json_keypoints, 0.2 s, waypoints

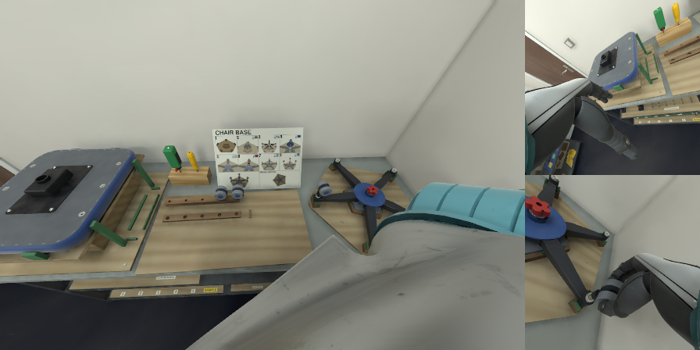R -11 -797 145, -5 -2 -100, 64 -77 -1, 40, tips 14 19 124, 21 75 125, 4 75 125. L 366 422 349, 0 0 -100, -100 0 0, 96, tips 15 12 123, 21 -106 124, 4 -106 125. Base. Head -34 48. Camera 95 -44 720, 55 -37 -74, -56 -83 0
{"right": {"points": [-5.4, -794.6, 265.2, -30.3, -773.9, 145.8, 8.2, -820.2, 145.0], "thumb": [14.2, 19.4, 124.2], "index": [20.8, 74.5, 125.1], "middle": [3.7, 74.9, 125.2]}, "left": {"points": [366.3, 421.7, 468.9, 308.3, 421.7, 348.9, 424.3, 421.7, 348.9], "thumb": [15.2, 12.0, 123.1], "index": [21.2, -105.7, 124.2], "middle": [4.1, -106.2, 125.3]}, "base": [0.0, 0.0, 0.000], "head": [-0.595, 0.838]}

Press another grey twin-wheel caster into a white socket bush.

{"right": {"points": [-5.3, -794.5, 257.2, -25.3, -780.0, 137.7, 3.2, -814.2, 137.1], "thumb": [20.2, 70.4, 100.2], "index": [19.8, 40.6, 113.2], "middle": [4.7, 54.9, 118.2]}, "head": [-0.593, 0.838]}
